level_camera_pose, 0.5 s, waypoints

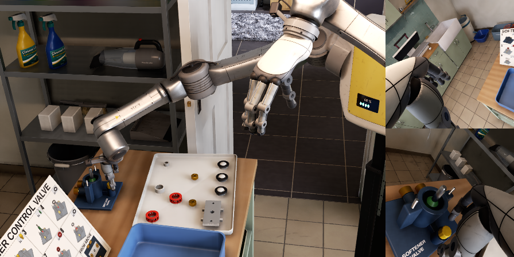R -340 1030 1454, 0 100 0, -35 0 94, 31, tips 13 18 134, 16 84 135, 7 47 80, -11 44 71. L 122 470 866, 0 100 0, 70 0 71, 104, tips 9 10 133, 25 -112 135, 7 -113 135, -11 -113 131. Base. Camera 1096, -3 50 87, 100 5 0
R415758614500600500465500594031t500500500i500500500m500500500r500500500 L530617467500600500570500571104t500500500i500500500m500500500r500500500 B500500500

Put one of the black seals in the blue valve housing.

R416741613501600501506499600035t500497500i500502500m500499500r500499500
